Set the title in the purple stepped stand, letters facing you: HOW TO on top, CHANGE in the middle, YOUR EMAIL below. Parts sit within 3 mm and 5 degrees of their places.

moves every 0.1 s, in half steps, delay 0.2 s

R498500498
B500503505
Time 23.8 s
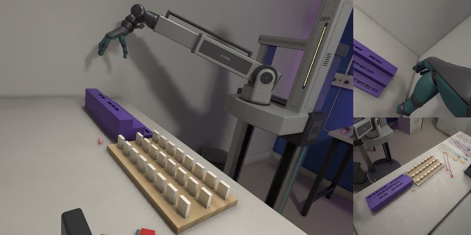C519 R429532530501600499416500446093t515490622i521603619m504605623r487605619l472601598e474488546

B499512517
B498523532
B497533546
R502498496 B495540557
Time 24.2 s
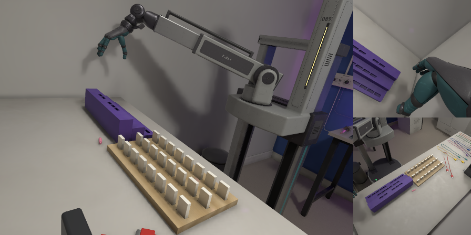C519 R431533521501600499418500443093t515490622i521603619m504605623r487605619l472601598e476488540

B494545565
B494547567
B495545565
B495541559
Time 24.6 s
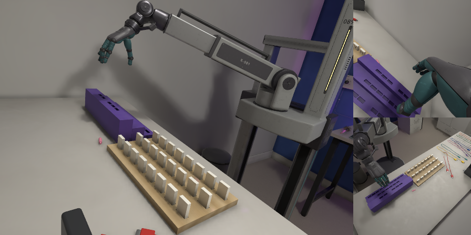C519 R450532473501600499429500429093t515490622i521603619m504605623r487605619l472601598e488488503

B496533548
B498524535
B499513519
hold
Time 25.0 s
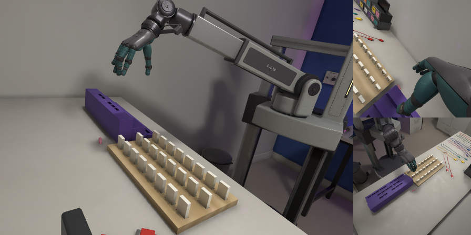C519 R475532433500600500442500419093t515490622i521603619m504605623r487605619l472602598e509488467

hold
hold
hold
hold
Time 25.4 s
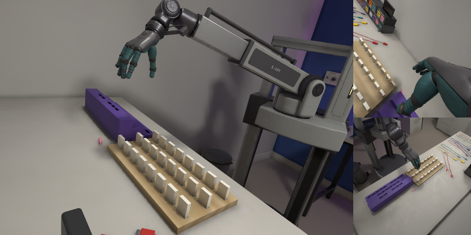C519 R477532429501600500444500417093t515490622i521603619m504605623r487605619l472602598e513488460

hold
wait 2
Ri501500500r500493502l500499501
Ri502500500m501500500r500469502l501484506
Rm502500500r502439484l505455503
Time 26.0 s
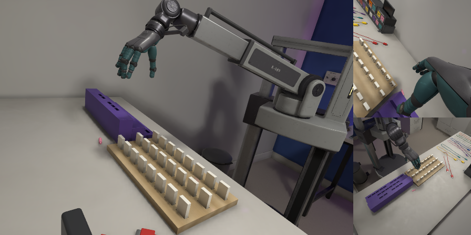C519 R478532429501600500444500417093t515490622i521603619m504605623r487605620l472601598e513488461

Rm502500500r503438461l508440484
Ri501500500r500460458l508452470
Rr501488475l505476473
Rr501498494l503492483
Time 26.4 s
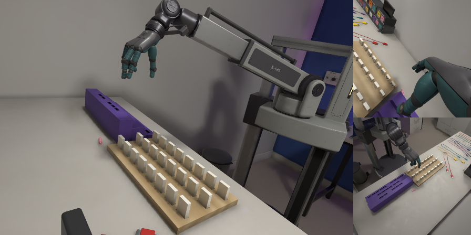C519 R478532429501600500444500417093t515490622i523603619m506605623r489534589l479541589e513488461

Rr501499497
R507496505500502500500t500504500i500497501m500497500l502499495
R520488519500508500500t500507500i500494502m500493500
R536480535500514502500t500510500i500492503m500490500l501500499
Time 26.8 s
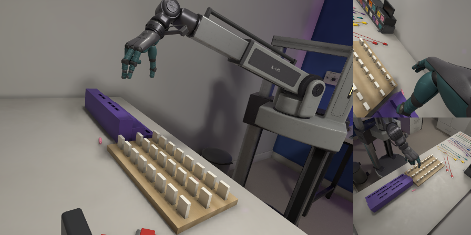C519 R478532429501600500443500418093t515490622i524603619m506605623r491532580l481533572e513488461

R552474551500516502500t500510500i500492502m500489500
R561468558498518502500t500511500i500491502m500489500
R565464561498520502500t500511500i500490501m500489500
R565464563500520502500t500510500i500490501m500489500
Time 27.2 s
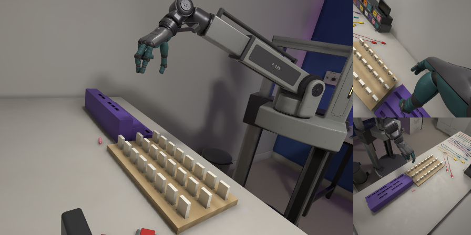C519 R487527438499600499435498424077t515502622i524594622m506593623r491532579l482533571e523485467

R565464563500518500500t500507500i500490500m500489500
R563466562500516500500t500506500i500490500m500489500
R559468558500514500500t500505500i500489500m500489500
R550472549500510500500t500506500i500495500m500495500
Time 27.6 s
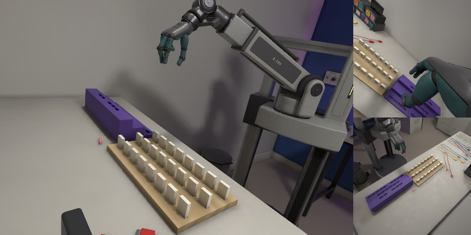C519 R501519452497600497424496435052t515513622i524581623m506579623r491532579l482533571e542480478

R536478535t500507500i500495500m500496500
R520488521t500507500i500497500
R507496507t500503499i500495500m500495499r500499498l501500499
Rt500499500i500499500m501500500r500500499l501500500
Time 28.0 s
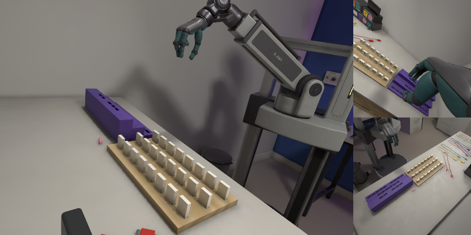C519 R512513462496600497421495439036t515520622i524572623m506571623r491532579l482533571e554476486

Rt500502500m500501500
Rl500500501
hold
hold
R499500496
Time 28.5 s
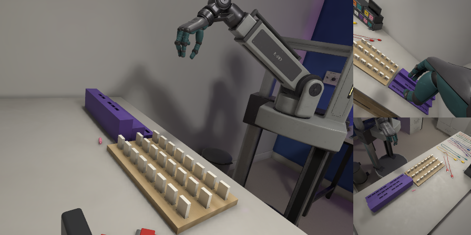C519 R512513463497600497421496439032t515524622i524571623m506570623r491532578l482532570e555476487

hold
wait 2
R488512486
R477526473
R465542457
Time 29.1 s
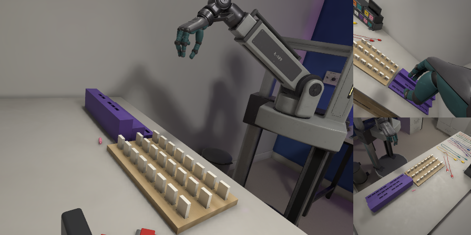C519 R512513462497600497421496439031t515525622i524571623m506570623r491532578l481532570e555475487

R456552448
R449556443
R447558441
R447562439
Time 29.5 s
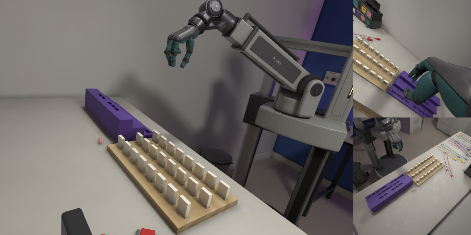C519 R502525451497600498421496439031t515525622i524571623m506570623r491532578l481532570e546484477

R448562437
R448562437
R448560437
R447560439
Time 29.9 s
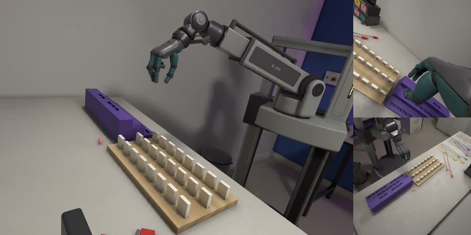C519 R492537439497600498421496439031t515525622i524571623m506570623r491532578l481532570e537492469

R447562439
R445562439
R447562441
R454566448
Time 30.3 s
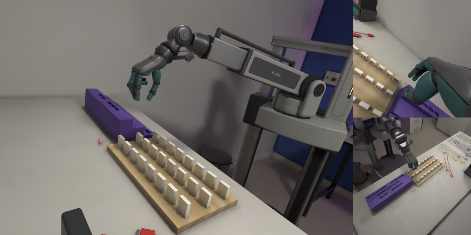C519 R481551426497600498421497439031t515525622i524571623m506570623r491532578l481532570e526503457

R463566455
R477556473
R489542489500500500500
R497522496
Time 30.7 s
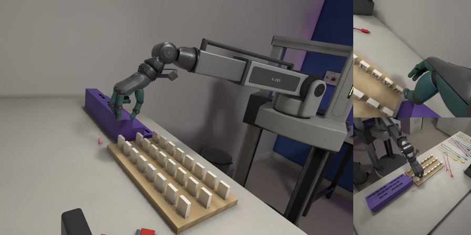C519 R471566415497600498421496439031t515525622i524571623m506570623r491532578l481532570e515517446

hold
hold
R500500500
hold
hold
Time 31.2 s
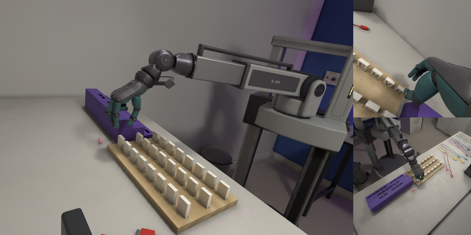C519 R471569415497600498421496439031t515525622i524571623m506570623r491532578l481532570e515520445

R500500500
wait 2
R500516500t500502500i500498500m500498500
R500532502t500505500i500495500m500495500
R499538504i500495500
R500536502500500498500t499505500i500494500m500495500
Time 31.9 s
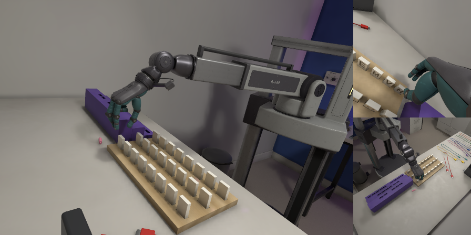C519 R471571415497600498421496439029t516526622i524570623m506569623r491532578l481532570e515521446

R498532500t499505500i500494500m500495500
R498528500i500494499m500495500
R500524500t500505500i500495499m500495500
R500520500t500504500i500496499m500495500
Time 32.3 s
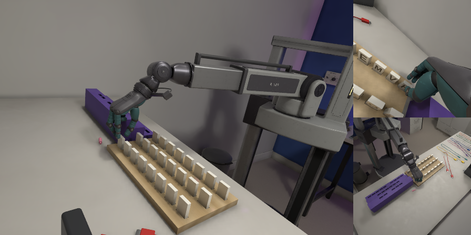C519 R471579416498600498421497439016t515532622i524562623m506563623r491532578l481532570e514528446

R500512498t500504500i500499500m500495500
Rt500500499m500495500
Rm500500499
Ri500497499m500501499
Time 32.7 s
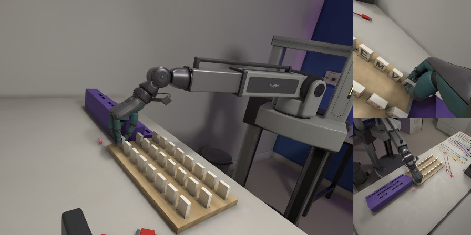C519 R471582416498600498421497439008t515535623i524559622m506558623r491532578l481532570e514531446

Rt500501500i500495499
Ri500496499
Rt501505499i499501500m500498499
Rt502512496i499499500m500495498r500499496l501500498
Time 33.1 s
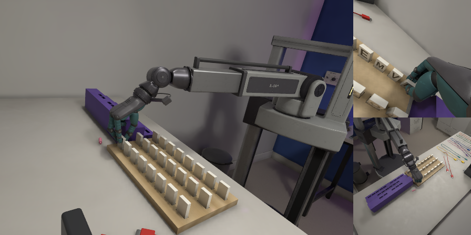C519 R471583416498600498421497439009t515534622i524556622m506558623r491532578l481532570e514531446

Rt502518493i498495499m500492497l502499496
Ri498492498m500492497r500499496
Rt502516493i498491497m499491496r500499496l502500496
Rm499491496r500499496l502500496
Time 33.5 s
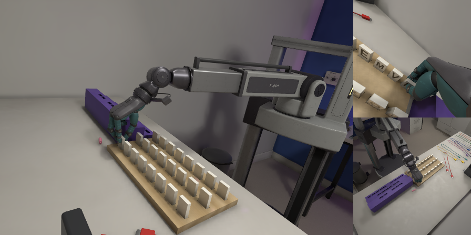C519 R471582416498600498421497439006t515537621i523557622m507557622r491531575l482532567e514531446

Rr500499496l501499496
R500498500r500499496l501499496
R500484500
R500464500r500499496l501500497
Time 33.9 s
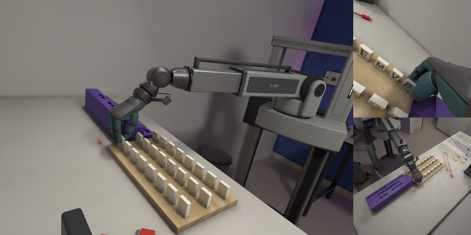C519 R471582416498600498421497439005t515537621i523557622m506557622r492530572l483531562e514531446

R500440500
R500420500t501516493r500499496l500500498
R494414513494502503500r500500496l500500498
R490416531487502506500
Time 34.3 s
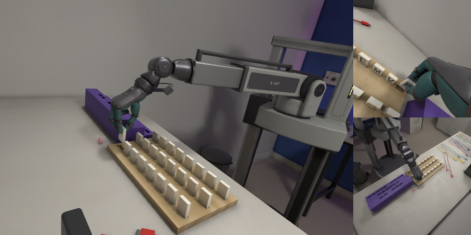C519 R471572416498600498421497439005t515537621i523557622m506557622r492529568l484530559e515524446

R483432556483502510500
R476450578480504514500t501516494r500500497
R473466587480504514500
R471474589480504512500
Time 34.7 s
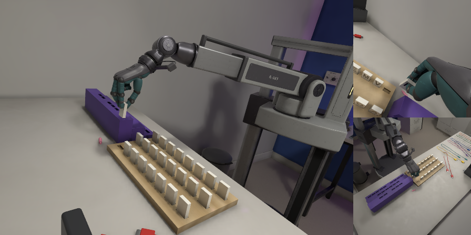C519 R468555425492599488420486441005t515537621i523557622m506557622r492529565l483530557e515512455

R468480593480502512500
R471488589485502510500
R475514573491502505500
R481544552
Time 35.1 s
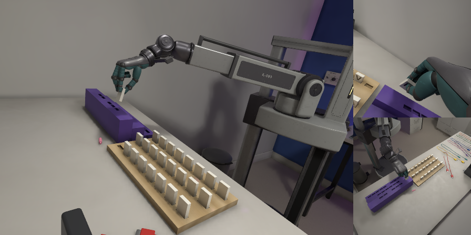C519 R461549445482595473421470446005t515537621i523557622m506557622r492528564l483530556e514512477

R489552527
R495544507
R500526498
hold
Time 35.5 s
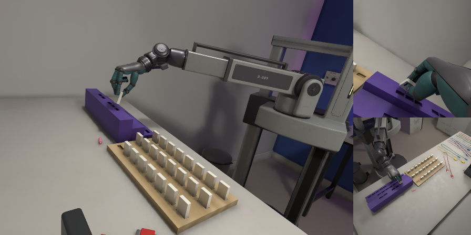C519 R457558455481594471421468448005t515537621i523557622m506557622r492528564l483530556e512519489

hold
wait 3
R499500496i499493498m499491496
hold
hold
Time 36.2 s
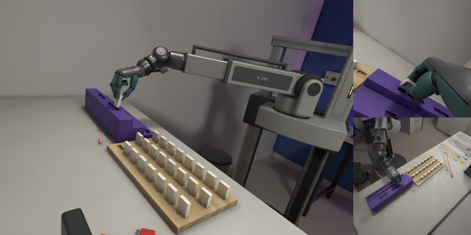C519 R458560455481594471421468448005t515537621i523557622m506557622r492528564l483530556e512522489

hold
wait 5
R500502498
R500506500500496500500
R500508502500494500500
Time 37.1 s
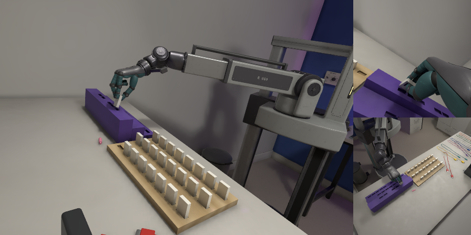C519 R457560455481594471421468448005t515537621i523557622m506557622r492528564l483530556e512522488

R499508504
R502506502
R502504502
R501504504500500498500
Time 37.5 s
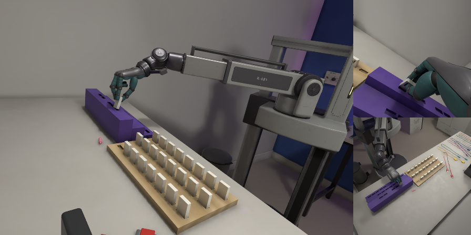C519 R458562456482594470422468446005t515537621i523557622m506557622r492528564l483530556e511523490

R500504502503500494500
R496504498507498491500
R493504493513498490500
R493504489520498488500
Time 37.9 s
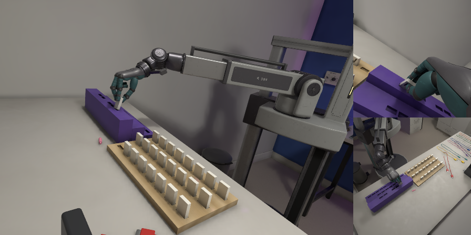C519 R458563456485595473422472445005t515537621i523557622m506557622r492528564l483530556e509523490

R494504487522498487500t500516494
R494504487522498489500
R496506487519500492500
R498506488515500496500
